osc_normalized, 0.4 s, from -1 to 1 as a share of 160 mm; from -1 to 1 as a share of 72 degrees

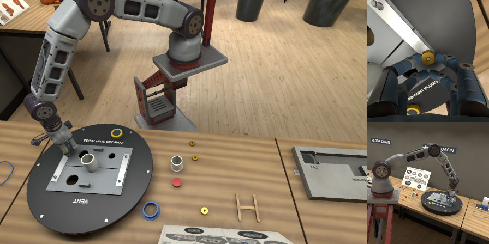R 313 -642 92, -1 0 -100, -97 -26 1, 23, tips 18 -18 147, 18 20 146, -18 9 143, -18 -7 142. Base. Camera 968 -509 836, -55 36 -75, 52 85 3

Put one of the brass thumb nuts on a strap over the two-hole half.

[0.086, -0.026, -0.001, -0.007, -0.002, -0.693, 0.88, 0.000, 0.000, 0.000, 0.000, -0.011, 0.001, 0.000, 0.000, 0.000, 0.000, 0.000, 0.000, 0.000, 0.000, 0.000]
